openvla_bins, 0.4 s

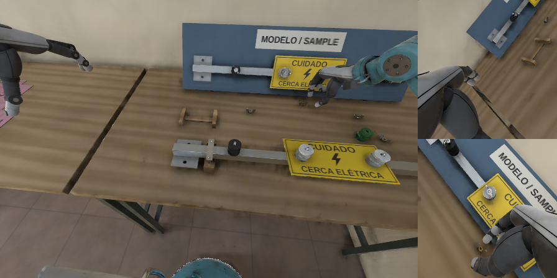R 338 -130 528, -3 55 84, -19 -83 53, 18, tips 15 25 125, 15 71 126, 6 43 74. L -305 -98 335, 0 63 78, -36 72 -59, 96, tips 15 33 110, 21 -126 110, 4 -126 112. Base. Head 6 51. Camera 411, 0 -63 -78

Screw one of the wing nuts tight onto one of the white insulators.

147 112 167 132 141 146 14 129 134 126 129 122 126 128 128 126 128 128 128 128 128 128 255 128 128 128 128 128 128 128 128 128 128 128 128 128 128
